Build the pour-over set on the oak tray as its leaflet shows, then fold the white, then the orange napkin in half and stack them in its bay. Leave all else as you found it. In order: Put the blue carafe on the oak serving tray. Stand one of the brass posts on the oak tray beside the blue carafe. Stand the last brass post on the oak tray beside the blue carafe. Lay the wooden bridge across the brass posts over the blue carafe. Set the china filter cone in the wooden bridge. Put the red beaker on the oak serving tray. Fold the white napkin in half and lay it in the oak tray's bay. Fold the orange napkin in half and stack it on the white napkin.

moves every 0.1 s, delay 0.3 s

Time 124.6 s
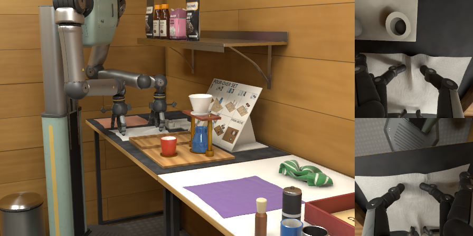C511 R428629806504600501463501593031t500471644i523594636m500519645r477594636e394562723 L475628825498600498537499407028t500522644i523403634m500477645r477406637e391558848

Rt500508499i500493504r500493504 Lt500494499r500502501
Ri500493504r500493504 Lt500494499i500503502m500504499
Rt500508499i500494503m500498500r500494503 Li500504502
Rt500508499 Lt500495499m500503499r500503501
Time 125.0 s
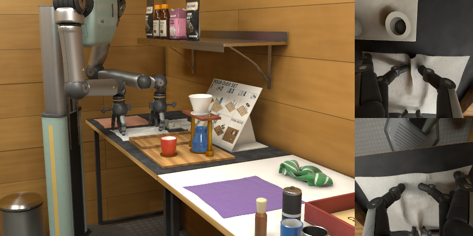C511 R428629806505600500463501593027t500472644i523586641m500516644r477586641e394562723 L475628825498600499537500407019t500517643i523410639m500481645r477410639e391558848

Rt500508499 Lm500503500r500504502
R498502502t500508499i500498501m500498500r500498500 Lt500496500i500504502r500505503
Rt500508499r500499500 Li500504502m500502500r500506503
Rm500498500 Lt500496500i500504502m500502500
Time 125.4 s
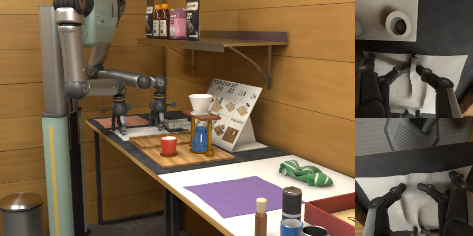C511 R428629806505600501463501593023t500474644i523580644m500514644r477579645e394562723 L475628825498600499537500407010t500513643i523415642m500485644r477413641e391558848

Rt500508499m500498500 Li500504502m500503499r500503501
Lt500496499r500503501
Rm500498500 Lt500495499m500503499
Rt500507499 Li500502500r500502501
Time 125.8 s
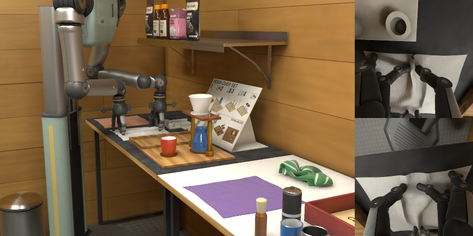C511 R428629806504600501463501593019t500477644i523579645m500513644r477577645e394562723 L475628825498600499537500407007t500511643i523419644m500486644r477420644e392558848

Rt500507499m500498500
Rt500507499 Li500501500m500504500
Rt500508498m500498499
Rt500509498m500497499r500501500 Lt500495499i500499500m500505499r500499499
R498501502t500515495i500503498m500487494r500504498 L498500501t500489495i500496499m500514494r500496498
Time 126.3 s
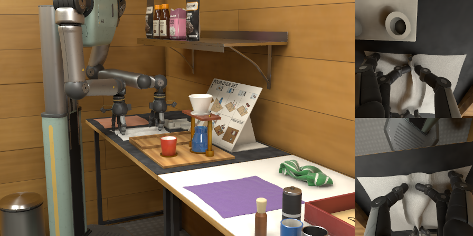C511 R428629806504600501463501593014t500479644i523579645m500510644r477578645e394562723 L475628825498600499537500407006t500510644i523422645m500486644r477422645e392558848

R498499502t500521491m500478488 L499498501t500482492i500497499m500524488
R499498501i500501499m500480489r500501500 L499497501t500483491i500499500m500523488r500499500
R499497500t500514494i500499501r500499501 L500497500t500483491i500502500r500501501
Rt500493503i500511494m500511506r500511494 Li500502501m500524487r500503501
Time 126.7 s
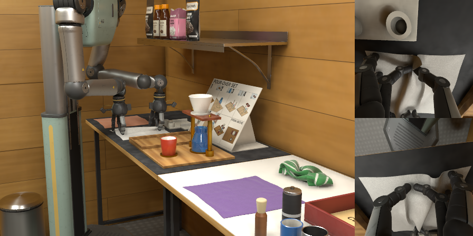C511 R428629806504600501462500593000t500488642i523579644m500503641r477580644e394562723 L475628825498600499537500407000t500507643i523419644m500490644r477420644e392558848

Rt500496503i500523485m500507506r500522485 Li500502501
Rt500498503m500505505
Ri500513490m500500502 L499499500i500502501
Rt500503501m500497501
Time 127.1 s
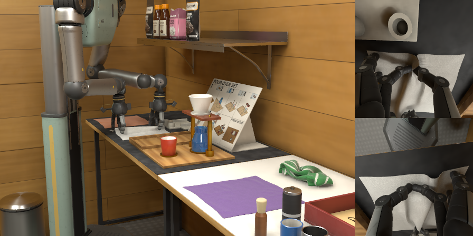C511 R428628807504600502462500593000t500489642i523585642m500505643r477585642e393562723 L475628826497600499537500407000t500506643i523421644m500490644r477421645e392558849

Rt500504500m500496500 Li500501500
Rt500505500m500495500
Rt500505500m500495500
Rt500505500m500495500
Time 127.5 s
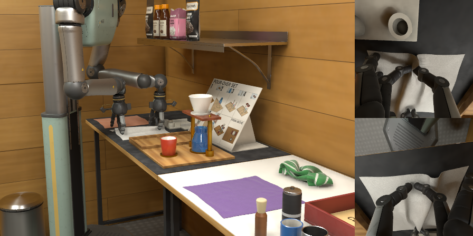C511 R428628807504600502462500593002t500488645i523602630m500507647r477602629e393562723 L475627826497600499537500407000t500506643i523422645m500490644r477422645e392558849

Rt500504498i500497502m500493497r500498502
R499495500t500501498m500497497
R499487500t500490500i500499501m500509499r500499501
R498483501t500480500i500502498m500522500r500501499
